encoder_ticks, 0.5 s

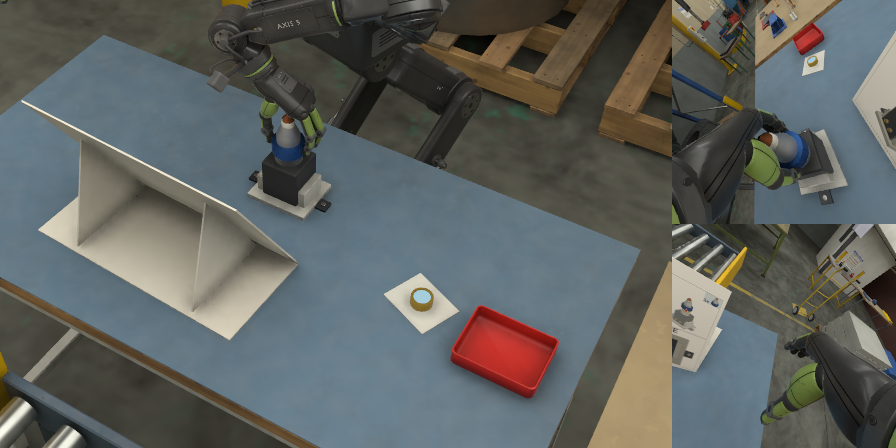R joints 120 28 -78 65 -99 95 -144, 581 -180 1192, 0 0 -100, 100 0 0, 96, tips 15 -12 123, 21 106 124, 4 106 125, -13 107 122, -28 104 102. L joints 137 29 -132 107 121 -105 171, 386 240 983, 0 0 -100, 42 -91 0, 51, tips 16 -13 124, 24 -80 126, 6 -77 125, -10 -43 56, -22 -42 51. Torso joints 319. Base. Camera 1202 1122 2069, -50 -46 -73, -70 71 2
3409,2368,1157,2793,917,3126,414,96,15,-12,123,21,106,124,4,106,125,-13,107,122,-28,104,102,3609,2376,548,3266,3424,858,3994,51,16,-13,124,24,-80,126,6,-77,125,-10,-43,56,-22,-42,51,319,0,0,2048

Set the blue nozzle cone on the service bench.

3408,2369,1157,2796,917,3125,415,96,15,-12,123,21,106,124,4,106,125,-13,107,122,-28,104,102,3642,2367,563,3238,3433,822,3936,36,17,-27,123,23,-72,125,6,-72,124,-11,-43,56,-21,-42,51,319,0,0,2048
